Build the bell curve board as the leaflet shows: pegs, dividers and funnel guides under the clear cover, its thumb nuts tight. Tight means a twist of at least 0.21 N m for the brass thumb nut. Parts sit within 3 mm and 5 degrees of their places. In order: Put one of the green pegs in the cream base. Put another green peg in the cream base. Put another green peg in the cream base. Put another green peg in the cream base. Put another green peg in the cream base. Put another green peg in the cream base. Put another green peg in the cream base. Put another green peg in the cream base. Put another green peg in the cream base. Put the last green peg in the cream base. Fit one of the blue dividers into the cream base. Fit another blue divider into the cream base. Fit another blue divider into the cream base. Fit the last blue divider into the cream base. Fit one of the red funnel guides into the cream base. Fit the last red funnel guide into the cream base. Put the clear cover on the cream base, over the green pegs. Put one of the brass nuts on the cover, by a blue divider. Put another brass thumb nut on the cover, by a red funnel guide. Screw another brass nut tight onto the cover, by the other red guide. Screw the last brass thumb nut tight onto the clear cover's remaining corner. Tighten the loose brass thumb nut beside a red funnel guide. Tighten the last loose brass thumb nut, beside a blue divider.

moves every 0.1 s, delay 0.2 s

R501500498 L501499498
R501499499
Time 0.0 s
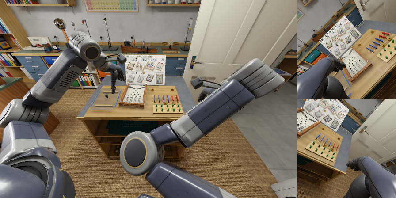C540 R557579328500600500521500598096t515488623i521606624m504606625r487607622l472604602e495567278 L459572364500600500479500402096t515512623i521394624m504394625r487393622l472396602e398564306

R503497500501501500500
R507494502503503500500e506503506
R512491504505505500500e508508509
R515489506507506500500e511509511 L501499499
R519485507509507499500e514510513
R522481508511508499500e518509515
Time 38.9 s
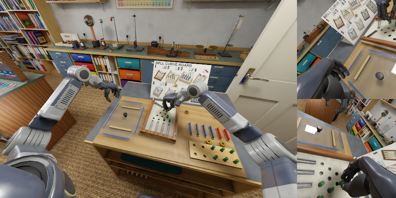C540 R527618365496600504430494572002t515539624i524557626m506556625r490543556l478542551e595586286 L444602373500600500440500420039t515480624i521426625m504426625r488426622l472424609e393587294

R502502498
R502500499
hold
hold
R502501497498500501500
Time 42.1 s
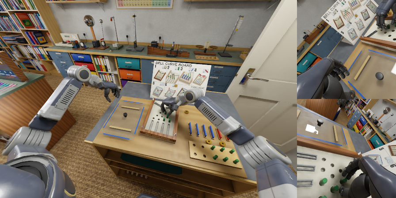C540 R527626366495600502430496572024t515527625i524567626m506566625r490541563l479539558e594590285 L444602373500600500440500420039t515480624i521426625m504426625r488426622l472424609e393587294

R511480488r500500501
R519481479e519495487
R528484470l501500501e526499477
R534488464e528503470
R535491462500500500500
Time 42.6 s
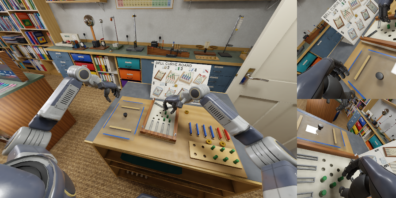C540 R533617359495600502431495572025t515527625i524567626m506566625r490540566l478539559e602588279 L444602373500600500440500420039t515480624i521426625m504426625r488426622l472424609e393587294

R535494461500500500500t500501500
R536496461
R536498461e518509458
R536500461500499500500e515509456
R535502461e510511456
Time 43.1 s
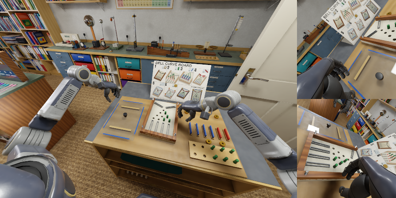C540 R552613339495600503431494572024t515528625i524567626m506566625r490540566l479539560e614593258 L444602373500600500440500420039t515480624i521426625m504426625r488426622l472424609e393587294

R535504461e506512454
R535506462500500500500e502512454
R534509463
R530512467500500499500
R523515474
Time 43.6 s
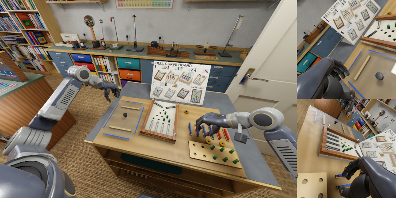C540 R571615319495600504431493572024t515528625i524567626m506566625r490540566l479539560e616600232 L444602373500600500440500420039t515480624i521426625m504426625r488426622l472424609e393587294

R515516483
R507515491
R503510497
R500504499
hold
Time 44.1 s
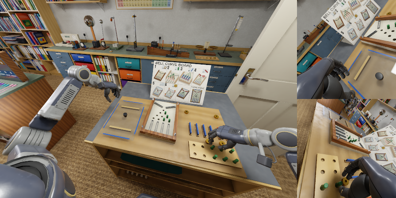C540 R580623309496600504431494572024t515528625i524567626m506566625r490540566l479539560e612606221 L444602373500600500440500420039t515480624i521426625m504426625r488426622l472424609e393587295

hold
hold
R500504499t500506500i500494500m500495500
R500508499
R500509499t500506500i500494500m500495500
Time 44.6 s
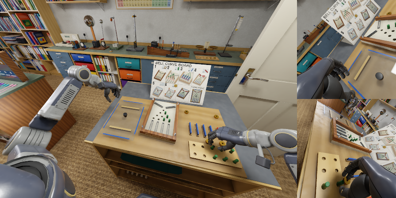C540 R580624309496600504431494572022t515529625i524565626m506565625r490540566l479539560e612606221 L444602373500600500440500420039t515480624i521426625m504426625r488426622l472424609e393587295

R500507499t500505500i500494500m500495500
R500504499t500505500i500494500m500495500
Rt500505500i500493500m500495500
Rt500502500i500493500m500495500
Rt501505498i499497498m500498499l500500499
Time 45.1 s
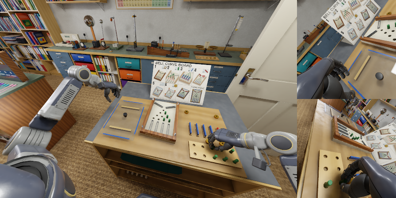C540 R580627309496600504431494572006t515536625i524556626m507557626r490540566l479539560e610608220 L444602373500600500440500420039t515480624i521426625m504426625r488426622l472424609e393587295

Rt501510497i498497498m499497498r500500498l500500498
R500499499t502514495i498497497m499496497r500500497l500500497
R500492499i499495498r500500497e505494502
R499485500i499493497m500494497r500500497l501500497e509490505
R492480506t501510497r500500497e511488513
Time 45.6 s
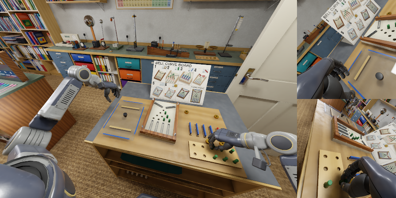C540 R580626309496600504431494572002t515539624i524556626m506557625r490540563l479539557e611607221 L444602373500600500440500420039t515480624i521426625m504426625r488426622l472424609e393587295

R483478513m500493497r500500497l501501498
R473479522i498494498r500500497l500500498
R466482528
R462485531t500511496r500501497l500500498
R461488532e501484547
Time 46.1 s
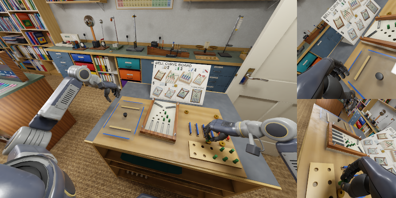C540 R569615319496600504431494572002t515538624i524555625m506557625r490540559l479540554e616600235 L444602373500600500440500420039t515480624i521426625m504426625r488426622l472424609e393587295

R461491533e496484547
R461493533r499501499l500501499e491486547
R460495533e486488546
R460497533e482490544
R461499533r500502499l500501499e479490541
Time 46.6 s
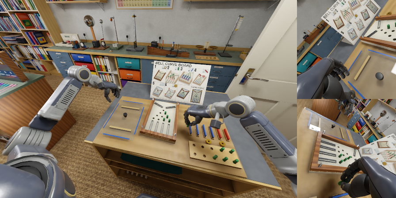C540 R548611337496600503431495572002t515539624i524555625m506557625r490541557l478541552e613592261 L444602373500600500440500420039t515480624i521426625m504426625r488426622l472424609e393587294

R461502533e476491539
R462506532e474493535
R465511530e473496530
R472515524
R480519517
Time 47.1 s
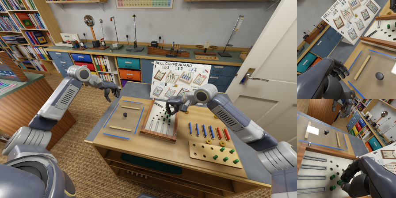C540 R527613355496600503431495572002t515539624i524555625m506557625r490543556l478542551e600586282 L444602373500600500440500420039t515480624i521426625m504426625r488426622l472424609e393587294

R490518508
R498514502
R501508500
R502503499501500500500
hold
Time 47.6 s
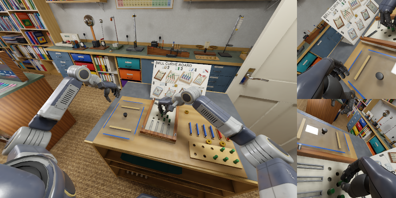C540 R521621360496600504431494572002t515539624i524555625m506557625r490543556l478542551e594589285 L444602373500600500440500420039t515480624i521426625m504426625r488426622l472424609e393587294

hold
hold
R501500497502500500500
R501501495503500499500
R501503497
R501504500
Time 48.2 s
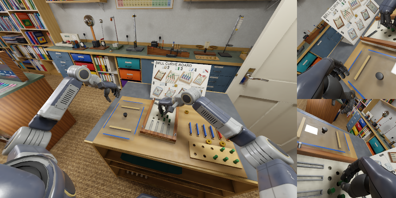C540 R521621359496600506431493572002t515539624i524555625m506557625r490543556l478542551e595590284 L444602373500600500440500420039t515480624i521426625m504426625r488426622l472424609e393587294

R501505500
R500504499
R500504498
R501504498
R501505499
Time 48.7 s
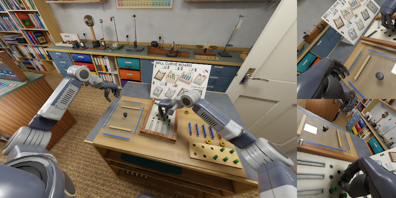C540 R521623359497600507430493572002t515539624i524555625m506557625r490543556l478542551e595592284 L444602373500600500440500420039t515480624i521426625m504426625r488426622l472424609e393587294

R501505499
hold
hold
hold
hold
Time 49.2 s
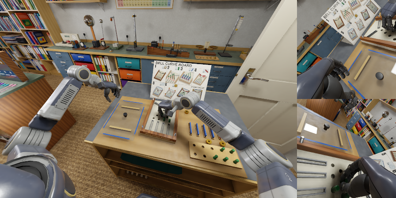C540 R521626359497600507430493571002t515539624i524555625m506557625r490543556l478542551e595593283 L444602373500600500440500420039t515480624i521426625m504426625r488426622l472424609e393587294

hold
Rt499506498i499497499m500496498
Rt500501500i500499500m500499500
Rt500499500i500501500m500501500
Rt500498500i500503500m500503500
Rt500496500i500504500m500504500
Rt500493500i500508500m500507500r500499502l500499501
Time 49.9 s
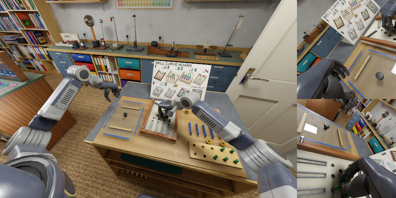C540 R521626359497600507430493572005t515537625i524556626m506558626r490543556l478542551e595593283 L444602373500600500440500420039t515480624i521426625m504426625r488426622l472424609e393587294

Rt500492500i500510500m500508500r500498504l500498504
Ri500507500m500505500r500499503l501497504
Rr500499506l501499505
hold
R501495498r500500504l500500503
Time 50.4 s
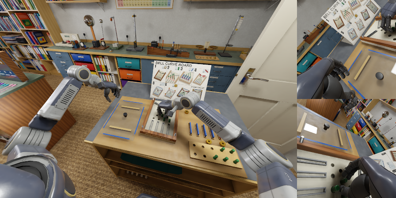C540 R521626359497600507430493572023t515528624i524567626m506567625r490541559l478539555e595593283 L444602373500600500440500420039t515480624i521426625m504426625r488426622l472424609e393587294

R501488498r500500502e502491503
R504481495r500500502l500500502
R511478487
R521480477r500499501
R530483468
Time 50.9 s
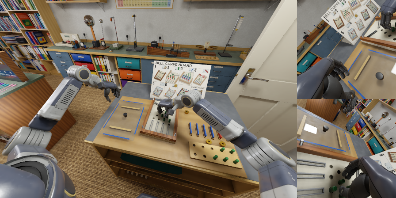C540 R522620358497600507430493572024t515528624i524567626m506567625r490541565l478539559e598589282 L444602373500600500440500420039t515480624i521426625m504426625r488426622l472424609e393587294

R535486462499500501500e528503468
R537490459e527504463
R538494458e524506459
R538496458499500500500
R538498458
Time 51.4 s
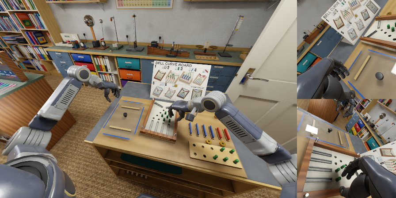C540 R539613340496600507431492572024t515528624i524567626m506567625r490540566l478539559e612592264 L444602373500600500440500420039t515480624i521426625m504426625r488426622l472424609e393587294

R537500459498499500500
R537502459
R538504458e504510447
R537506458e499510446
R536509459499500501500e491512448
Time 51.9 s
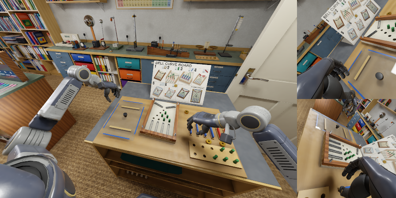C540 R559612318496600506430493571024t515528624i524567626m506567625r490540566l478539559e617599236 L444602373500600500440500420039t515480624i521426625m504426625r488426622l472424609e393587294

R533512464
R527516470
R518518479498499500500
R509516490
R503512496
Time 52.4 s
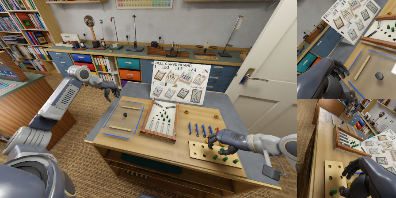C540 R576619300495600506431493572024t515528624i524567626m506567625r490540566l478539559e610606213 L444602373500600500440500420039t515480624i521426625m504426625r488426622l472424609e393587295

R501506499
hold
R500499499
hold
R500501499t500505500i500494500m500495500
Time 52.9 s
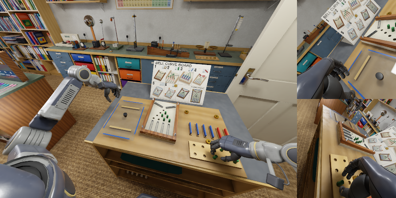C540 R578623298495600504430494571024t515528624i524567626m506567625r490540566l478539559e608608211 L444602373500600500440500420039t515480624i521426625m504426625r488426622l472424609e393587295

R500505498
R500508498t500505500i500494500m500495500
R499509499t500505500i500494500m500495500
R500506499t500504500i500494500m500495500
R500503499t500504500i499494500m500494500
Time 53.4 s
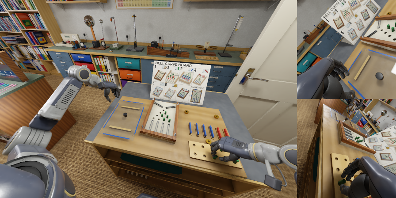C540 R578626298495600504430494571012t515534624i524560626m506561626r490540566l478539559e606609210 L444602373500600500440500420039t515480624i521426625m504426625r488426622l472424609e393587295

R500501499t500505500i499493500m500494500
Rt500501499i499498499m500499499
Rt501506498i499497498m500499498
Rt501510496i499496497m500497497r500500497l501500498
R500496499t502512496i499494498m500495498
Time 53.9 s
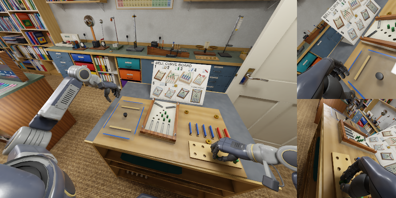C540 R578627298495600504430494571005t515536624i524555626m506557625r490540566l478539559e606610210 L444602373500600500440500420039t515480624i521426625m504426625r488426622l472424609e393587295

R499488499i499494498r500500497l501501497
R495480503t501510497r500500497e513488509
R487476511l501500498e519484520
R478476520r500500497l500500498
R468479528
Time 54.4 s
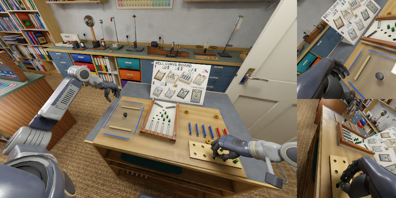C540 R575620300496600504430494571002t515538624i524554625m506557625r490540561l479540556e611605215 L444602374500600500440500420039t515480624i521426625m504426625r488426622l472424609e393587295

R462483533r500501497l500500498
R460487535
R459489535501501500500r500501498l500501498e503483556
R458492535e498483555
R459495536e491486554
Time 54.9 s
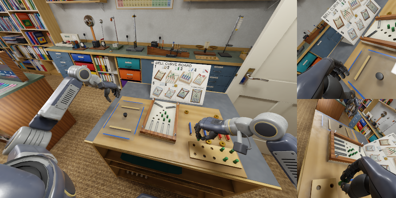C540 R556611318496600504430495572002t515538624i524554625m506557625r490541558l479540553e617597243 L444602373500600500440500420039t515480624i521426625m504426625r488426622l472424609e393587294

R459497536m500494497r499501499l500501499e485488552
R459499536e480489549
R459502536e476489546
R460505536r500502499
R462508535
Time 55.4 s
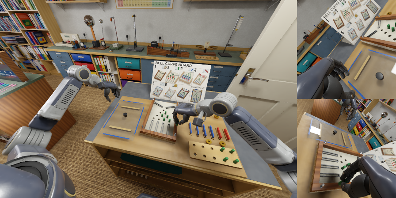C540 R533610338496600503430495572002t515538624i524554625m506556625r490542556l478542551e609589271 L444602373500600500440500420039t515480624i521426625m504426625r488426622l472424609e393587294

R466513531
R473518525
R482520517
R492518508
R499513502e499504499
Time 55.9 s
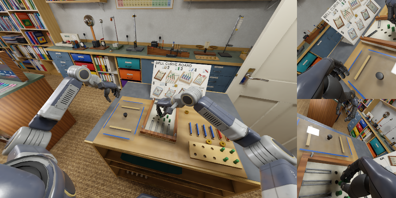C540 R515617353496600504430495572002t515538624i524554625m506556625r490543556l478542551e595589285 L444602373500600500440500420039t515480624i521426625m504426625r488426622l472424609e393587294

R502506499
R502501499501500500500
hold
R501500499
R501500498
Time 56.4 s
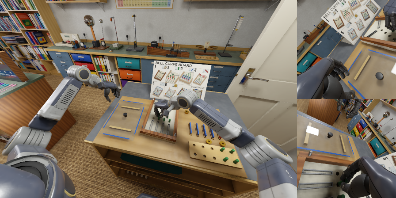C540 R515621354496600505430494572002t515538624i524554625m506556625r490543556l478542551e594589285 L444602373500600500440500420039t515480624i521426625m504426625r488426622l472424609e393587294

R501501497501500498500
R501502497501500497500
R500503499
R500504500
R500505499
R501505498
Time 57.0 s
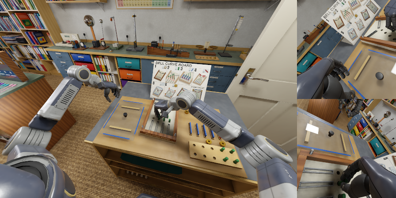C540 R515622354498600505430495572002t515538624i524554625m506556625r490543556l478542551e594590285 L444602373500600500440500420039t515480624i521426625m504426625r488426622l472424609e393587294

R501504498
R501504499
R501505499
R501504499
hold
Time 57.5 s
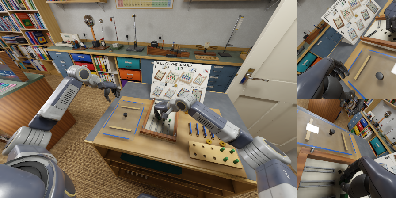C540 R515625354498600505430495571002t515538624i524554625m506556625r490543556l478542551e594591285 L444602373500600500440500420039t515480624i521426625m504426625r488426622l472424609e393587294

hold
hold
hold
Rt500505498i499497499m500497499
Rt500501500i500499500m500499500
Rt500499500i500501500m500501500
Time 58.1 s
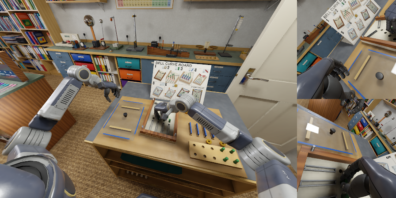C540 R515626354498600505430495572003t515538624i524554625m506556625r490543556l478542551e594592284 L444602373500600500440500420039t515480624i521426625m504426625r488426622l472424609e393587294

Rt500498500i500503500m500503500
Rt500497500i500504500m500504500
Rt500493500i501511501m500507500r500499502l500499501
Rt500492500i500510500m500507500r500498504l501498503
Rt500494500r500497505l501498506
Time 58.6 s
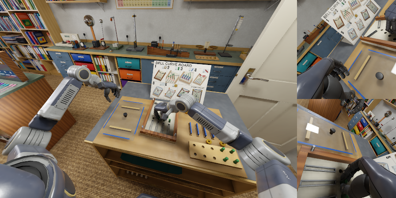C540 R515626354498600505430495572012t515533624i525559626m506561626r490543556l478542551e594592284 L444602373500600500440500420039t515480624i521426625m504426625r488426622l472424609e393587294

Ri499502499r500499506l500500504
Rl500500502
R500495499r500501503l500500502
R500488499r500500502
R505482496r500500502
